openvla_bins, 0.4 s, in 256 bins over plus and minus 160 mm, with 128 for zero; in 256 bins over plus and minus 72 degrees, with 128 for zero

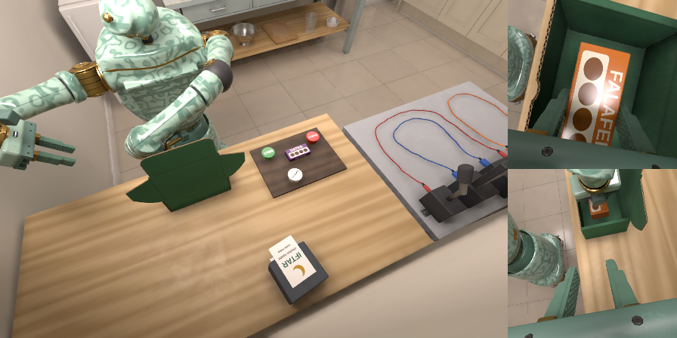R -471 -35 602, 55 24 80, 40 76 -51, 35. L -218 9 803, 35 38 86, 40 77 -50, 54. Base. Camera 752, -3 -54 -84

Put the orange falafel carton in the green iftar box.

128 128 128 128 128 128 80 130 151 158 128 128 128 120 128 128 128
